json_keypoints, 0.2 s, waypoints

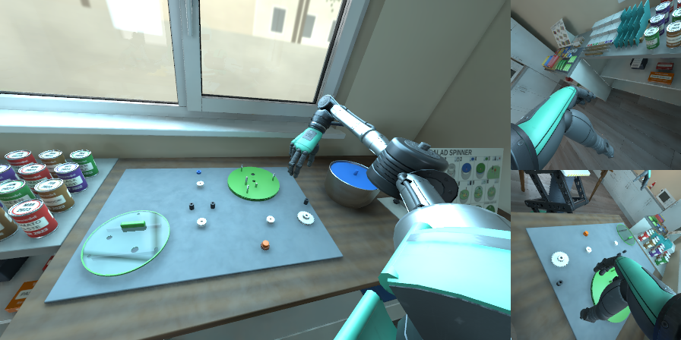R 460 -561 132, 0 -6 -100, -9 99 -6, 81, tips 15 -1 124, 24 94 126, 6 95 126, -10 40 66, -22 39 59. L 388 429 212, 0 0 -100, -86 -51 0, 96, tips 15 12 123, 21 -106 124, 4 -106 125, -13 -107 122, -28 -104 102. Base. Head -39 25. Camera 163 -58 465, 61 -57 -55, -62 -78 13
{"right": {"points": [460.4, -553.8, 252.0, 464.8, -611.3, 135.4, 455.3, -511.3, 129.1], "thumb": [15.1, -1.2, 124.3], "index": [23.5, 94.0, 125.8], "middle": [6.1, 94.8, 125.5], "ring": [-10.1, 40.1, 65.8], "little": [-21.6, 39.5, 59.3]}, "left": {"points": [388.7, 429.9, 332.1, 338.2, 400.1, 212.4, 438.3, 458.8, 211.9], "thumb": [15.1, 12.0, 123.1], "index": [21.1, -105.7, 124.2], "middle": [4.0, -106.2, 125.3], "ring": [-12.5, -106.9, 121.5], "little": [-28.1, -104.4, 102.2]}, "base": [0.0, 0.0, 0.000], "head": [-0.681, 0.429]}

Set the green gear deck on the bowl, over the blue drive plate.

{"right": {"points": [467.2, -536.9, 248.8, 480.9, -594.0, 132.8, 455.6, -497.2, 125.4], "thumb": [15.2, -1.1, 124.3], "index": [23.5, 94.2, 125.8], "middle": [6.1, 94.4, 125.5], "ring": [-10.1, 40.2, 65.7], "little": [-21.0, 39.6, 58.5]}, "left": {"points": [388.6, 429.7, 332.2, 338.2, 399.9, 212.5, 438.2, 458.6, 212.0]}, "base": [0.0, 0.3, 0.001]}
